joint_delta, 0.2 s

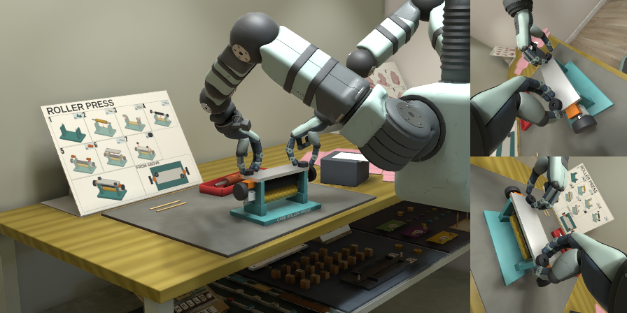R joints 146 16 39 126 30 7 -11, 461 -68 129, 0 0 -100, 94 35 0, 28, tips 14 20 104, 20 59 106, 5 61 105, -9 36 47. L joints 131 21 31 90 0 -44 -82, 517 77 130, -1 0 -100, -4 100 0, 28, tips 11 -20 104, 20 -60 105, 5 -61 105, -9 -36 46. Torso joints 669. Base. Camera -460 1219 493, 65 -73 -22, -75 -66 -2

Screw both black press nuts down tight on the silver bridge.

R477585442456340394156501t499499501i500500500m500501500r500499504 L550525516620585715689501t501501500i500500500m500501500r501502506 T501 B500500500
